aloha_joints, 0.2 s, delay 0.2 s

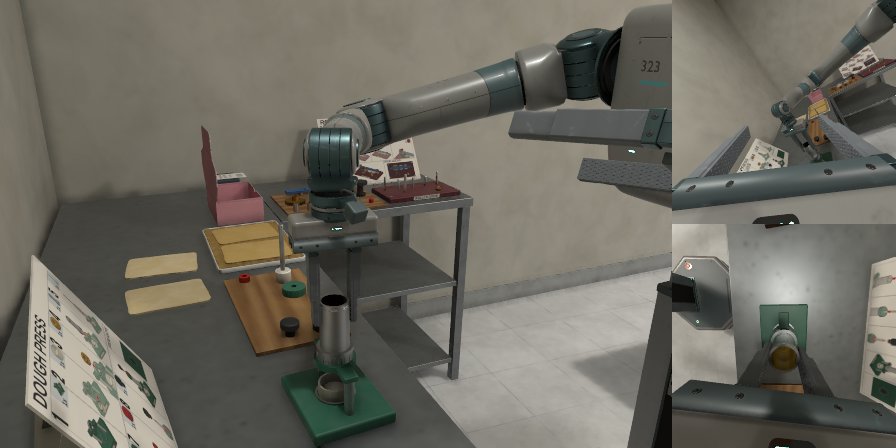R joints 71 32 -78 98 74 -94 161, 616 -152 171, 0 0 -100, 99 -13 0, 47. L joints 24 28 12 132 -79 77 -45, 489 152 477, 28 -96 -7, -87 -22 -44, 128. Torso joints 836. Base. Camera 885 560 583, -34 -88 -33, -93 36 -1
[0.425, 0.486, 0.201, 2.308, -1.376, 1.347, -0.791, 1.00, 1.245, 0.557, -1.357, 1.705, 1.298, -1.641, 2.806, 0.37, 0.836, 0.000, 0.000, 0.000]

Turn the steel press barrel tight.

[0.425, 0.486, 0.201, 2.309, -1.376, 1.347, -0.790, 1.00, 1.246, 0.559, -1.357, 1.706, 1.299, -1.641, 2.805, 0.51, 0.836, 0.000, 0.000, 0.000]
